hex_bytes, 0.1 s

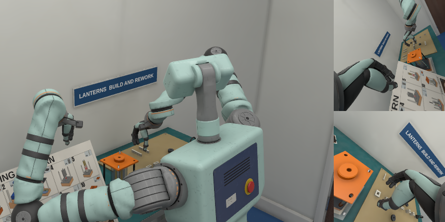R -57 778 1526, -2 100 -1, -58 0 81, 43, tips 13 11 105, 20 67 106, 6 67 106. L -264 634 1261, 1 98 17, -5 17 -98, 9, tips 13 -29 105, 18 -50 105, 4 -50 106. Base. Camera 957, 2 39 92, 100 -5 0

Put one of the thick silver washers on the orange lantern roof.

6DF85A83780080294C7448008008008008008007F47FF801800800800800800800E56800800800800800800800800800800800800
